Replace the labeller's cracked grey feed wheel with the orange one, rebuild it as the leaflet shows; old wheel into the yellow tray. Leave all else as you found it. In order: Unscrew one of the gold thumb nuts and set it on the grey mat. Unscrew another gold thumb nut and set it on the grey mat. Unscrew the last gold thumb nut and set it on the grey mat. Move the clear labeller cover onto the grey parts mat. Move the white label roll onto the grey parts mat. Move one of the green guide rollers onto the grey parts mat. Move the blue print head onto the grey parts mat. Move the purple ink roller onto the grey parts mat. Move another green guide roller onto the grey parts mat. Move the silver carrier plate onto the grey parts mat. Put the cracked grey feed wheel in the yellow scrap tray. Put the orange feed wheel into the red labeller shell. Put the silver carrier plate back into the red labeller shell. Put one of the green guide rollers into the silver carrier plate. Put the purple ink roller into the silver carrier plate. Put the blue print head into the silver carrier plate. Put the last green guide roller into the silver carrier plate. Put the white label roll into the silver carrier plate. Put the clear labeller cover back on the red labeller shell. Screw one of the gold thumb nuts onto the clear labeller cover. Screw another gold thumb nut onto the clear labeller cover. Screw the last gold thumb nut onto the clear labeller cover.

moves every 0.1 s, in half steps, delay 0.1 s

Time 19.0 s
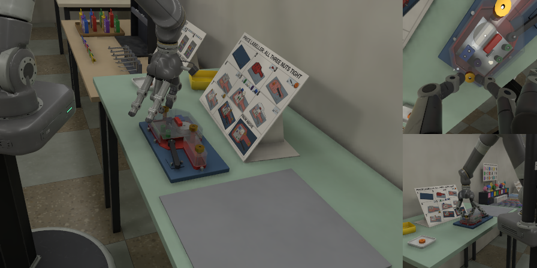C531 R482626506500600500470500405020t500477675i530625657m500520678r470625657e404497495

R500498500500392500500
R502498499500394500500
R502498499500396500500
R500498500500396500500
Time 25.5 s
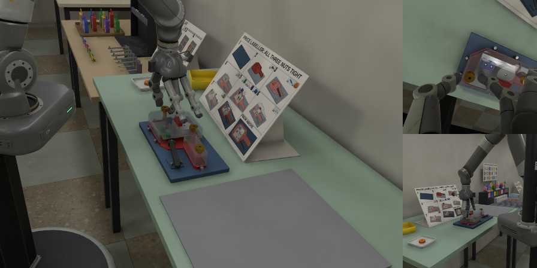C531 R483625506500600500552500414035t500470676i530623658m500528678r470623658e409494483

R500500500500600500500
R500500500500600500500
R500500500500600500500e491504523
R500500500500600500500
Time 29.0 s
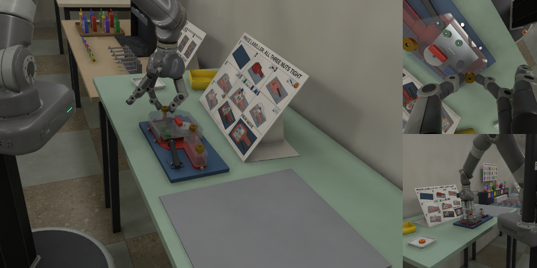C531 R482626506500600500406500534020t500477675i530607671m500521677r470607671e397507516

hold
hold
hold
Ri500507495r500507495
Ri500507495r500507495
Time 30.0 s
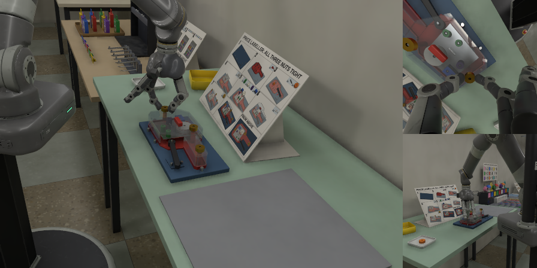C531 R482626506500600500406500534020t500477675i530616665m500521677r470616665e397507516

R500500500500450500500
R500500500500406500500
R499500498500388500500
R499498498500386500500
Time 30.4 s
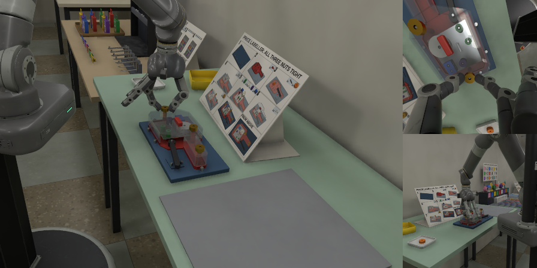C531 R482626506500600500401500485020t500477675i530619662m500520677r470619662e400501506

R500498500500386500500
R500500500500386500500
R500500500500388500500
R499500498500390500500
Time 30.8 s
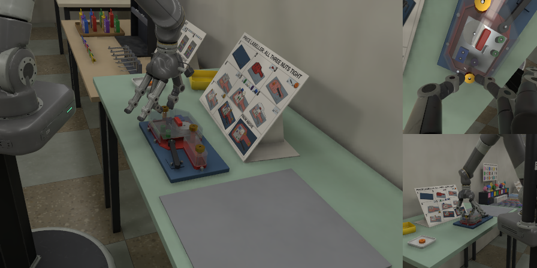C531 R482626506501600500450500414020t500477675i530619662m500520677r470620662e404496494

R499500498500394500500
R499500498500396500500
R499500498498396501500
R501500497498396501500
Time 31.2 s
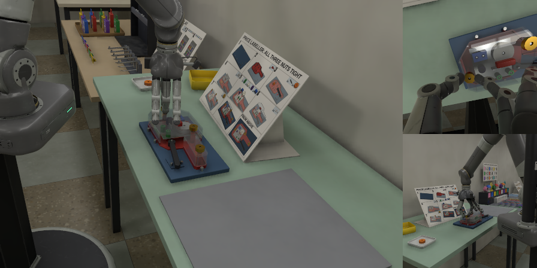C531 R483626506501600500530500405020t500477675i530619662m500520677r470620661e407495487

R501500497501398502500
R501500497501400502500
R499500498500402500500
R499500498500402500500
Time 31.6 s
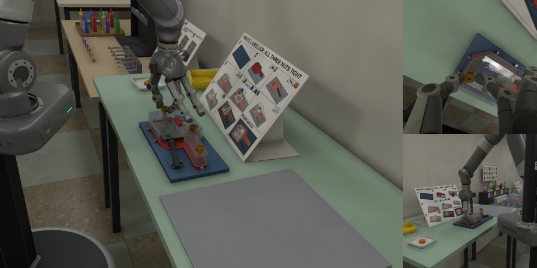C531 R483625506500600500589500455020t500477675i530620662m500520677r470620661e409494483

R499500498500400500500e504500495
R499500498500400500500
R499500498500402500500
R501500497500402500500
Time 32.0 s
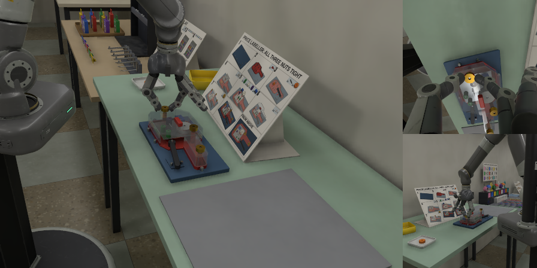C531 R483625506500600500595500531020t500477675i530620662m500520678r470620661e410494480

R502500499500400500500
R502500499498400501500
R502500499500402500500
R500500500500402500500
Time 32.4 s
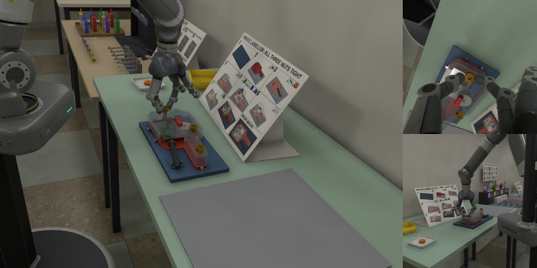C531 R483625506500600500546500589020t500477675i530620662m500520678r470620661e411494478

R499500498500400500500
R500502500500400500500
R500500500500402500500
R500500500500402500500
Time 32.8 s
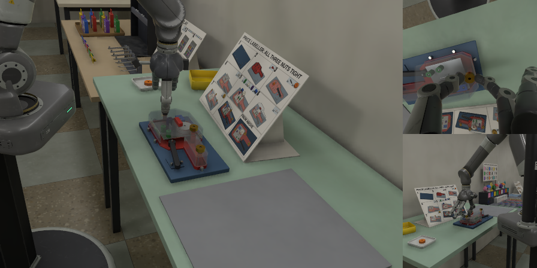C531 R482625506500600500470500595020t500477675i530620662m500520678r470620661e412493476

R500502500500400500500e502500499
R500500500500400500500
R500500500500408500500
R500502500500434500500
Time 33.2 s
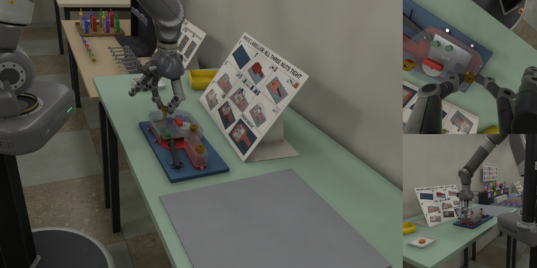C531 R482625506500600500412500548020t500477675i530620661m500520678r470620661e413493474

R500500500500458500500
R500500500500468500500
R500502500500468500500
R500500500500468500500
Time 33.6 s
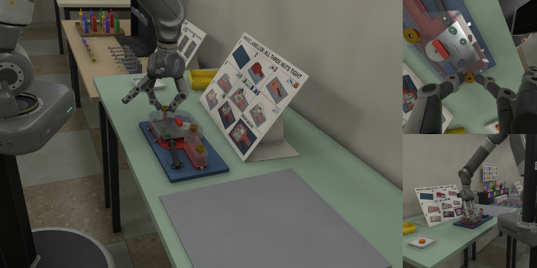C531 R482625506500600500401500515020t500477675i530620661m500520677r470620661e413493474

R500500500500470500500
R500502500500472500500
R500502500500480500500e506500491
hold
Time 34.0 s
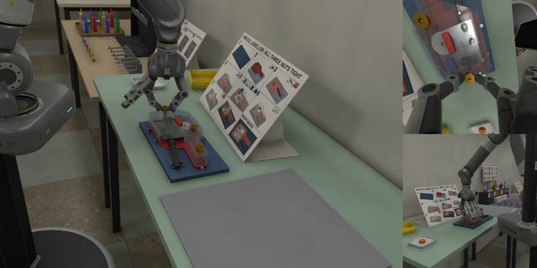C531 R482625506500600500400500492020t500477675i530620661m500520677r470620661e414493472

hold
hold
R500500500500502500500t500506498i500505495m500491497r500505495
R500500500500506500500t500502499i500502498m500496499r500502498
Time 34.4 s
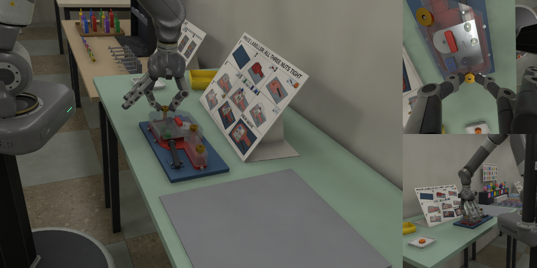C531 R483625506500600500400500491020t500477675i530620661m500520677r470620661e414493472

R500500500500508500500t500499500i500500501m500501500r500500501
R500500500500510500500t500498500m500502500r500501500
R500500500500522500500t500497500i500501499m500503500r500501499
R500500500500538500500t500496500i500501500m500504500r500500501
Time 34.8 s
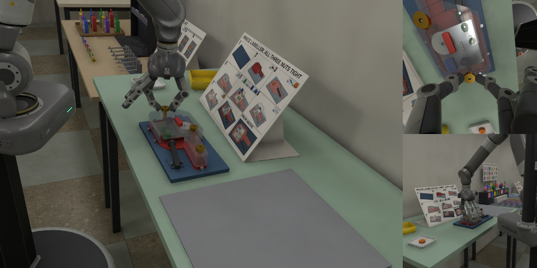C531 R483625506500600500400500502024t500475676i530619662m500522678r470620661e414493472

R500498500500564500500t500495500i500503498m500505500r500503498
R500496500500588500500i500503497r500503497
R500496500500598500500i500503497m500503500r500504497
R500498500500598500500i500503497
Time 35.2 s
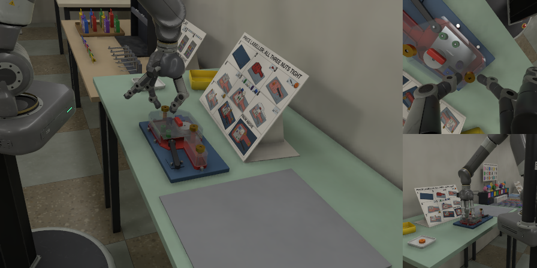C531 R483625506500600500420500560033t500470676i530620661m500527678r470621661e413493473

R500500500500598500500i500505496r500504496
R499500498500598500500
R500500500500598500500
R500500500500598500500
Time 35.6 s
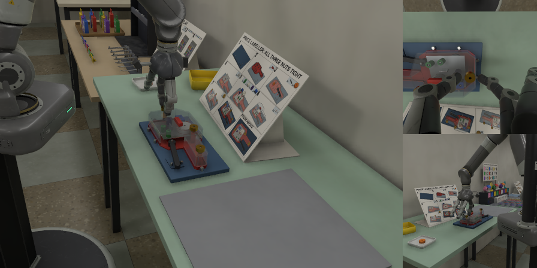C531 R482625506500600500484500599035t500470676i530624658m500528678r470624657e412493475

R500500500500596500500
R500500500500596500500
R500500500500598500500
R500500500500598500500e492500513
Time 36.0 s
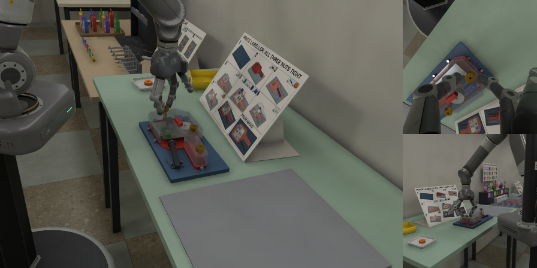C531 R483625506500600500557500582035t500470676i530625657m500528678r470625657e412493476

R499500498500598500500
R500500500500598500500
R500500500500598500500
R500500500500598500500
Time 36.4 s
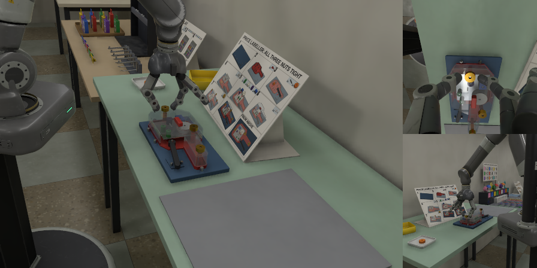C531 R483625506500600500598500520035t500470676i530625657m500528678r470625657e411494479

R498500501500598500500
R500500500499598498500
R499500498499596498500
R499500498502596499500
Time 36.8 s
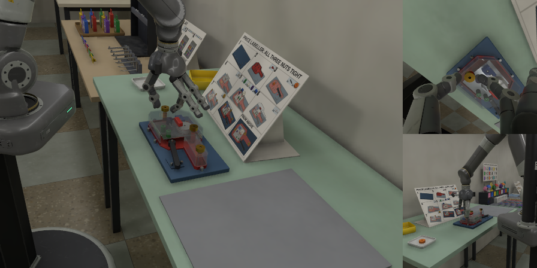C531 R483625506500600500584500446035t500470676i530625657m500528678r470625657e410494480

R500500500502598499500e492502517
R500500500500598500500
R499500503500598500500
R500500500500600500500
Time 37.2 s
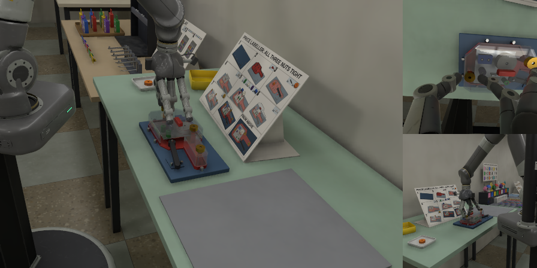C531 R482625506500600500523500403035t500470676i530625657m500528678r470625657e408494484

R502500499500600500500
R500500500500602500500
R500500500500602500500
R500500500500602500500
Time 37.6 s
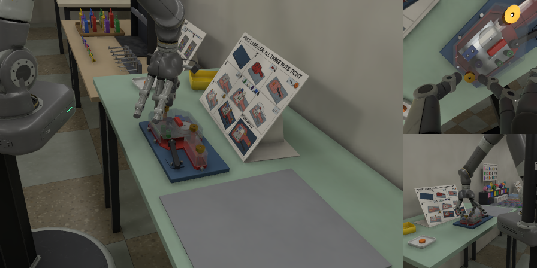C531 R483625506500600500447500415035t500470676i530625657m500528678r470625657e407495487

R500500500500606500500e486508530
R500500500500608500500
R500500500498606501500
R499500498498584501500
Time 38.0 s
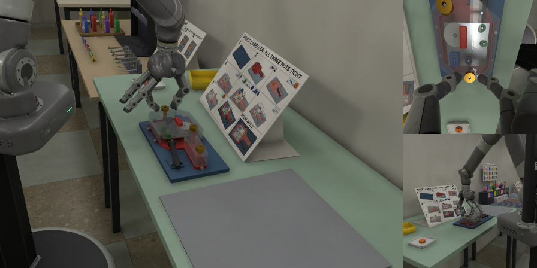C531 R483625506500600500402500483035t500470676i530625657m500528678r470625657e404497494

R500500500500542500500
hold
hold
hold
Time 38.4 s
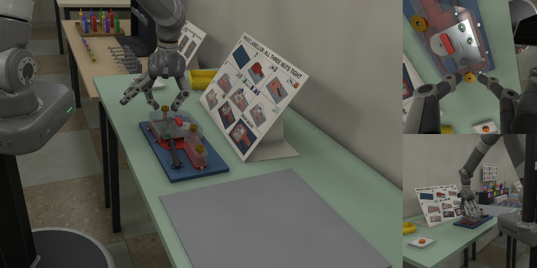C531 R483625506500600500400500502035t500470676i530625657m500528678r470625657e403497496

R500502500t500504500m500496500
R500504500e496504512
Rt500504500m500496500
Rt500504500m500496500
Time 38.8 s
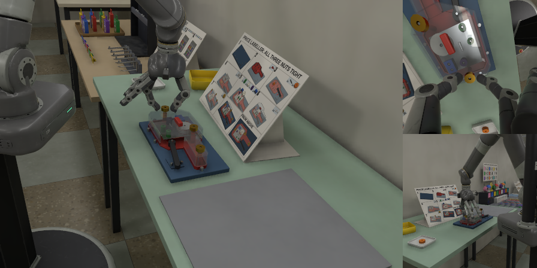C531 R483626506500600500400500501028t500473676i530625657m500524678r470625657e403498498

Rt500504500m500496500
Rt500504500m500496500
Rt500504500m500496500
Rt500502499i500499501m500496498r500499501
Rt500505498i500496504m500491497r500494505
Rt500507497i500493506m500487495r500493506
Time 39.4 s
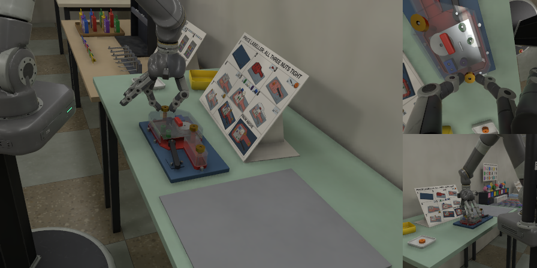C531 R483625506500600500400500501022t500476676i530624657m500521678r470624657e403498498

Ri500492507m500488496r500492506
Rt500508498i500492506m500488496r500492506
Ri500502498r500505496
Ri500502498r500505496
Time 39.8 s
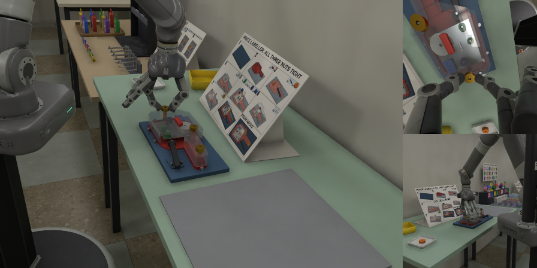C531 R483626506500600500400500501020t500477675i530615665m500520677r470615664e403498498

Ri500505496
Ri500505496r500505496
Ri500505495r500503497
Ri500504496r500503497
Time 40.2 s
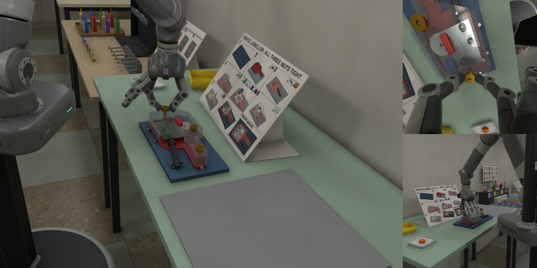C531 R483626506500600500400500501020t500477676i530621660m500520678r470623658e403498498

Ri500504497r500503498
hold
hold
hold
R500500500500454500500i500500499
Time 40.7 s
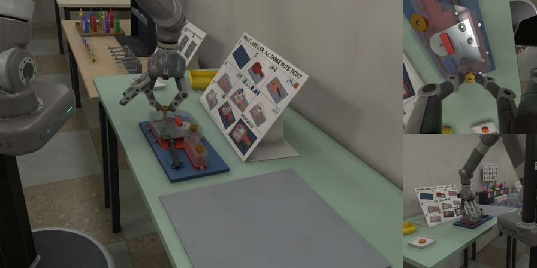C531 R483626506500600500400500501020t500477676i530626656m500520678r470626655e403498498

R500500500500406500500
R501500497500392500500i500501499
R499500498500392500500
R500500500500394500500
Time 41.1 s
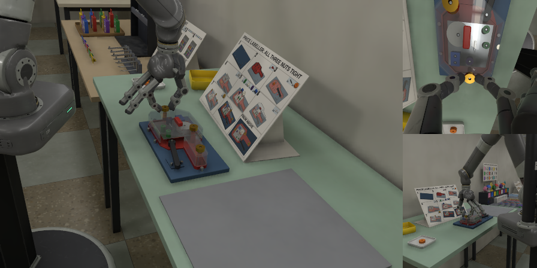C531 R483626506500600500421500438020t500477676i530626655m500520677r470626655e406496490

R500500500500394500500
R500500500500396500500
R501500497500398500500
R501500497500398500500
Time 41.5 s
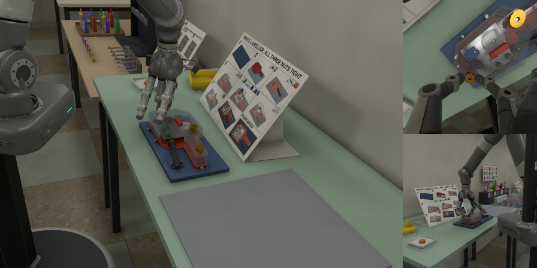C531 R483626506500600500492500400020t500477676i530627655m500520678r470626655e408495485

R500500500500400500500
R500500500500402500500
R500500500500402500500
R500500500500402500500
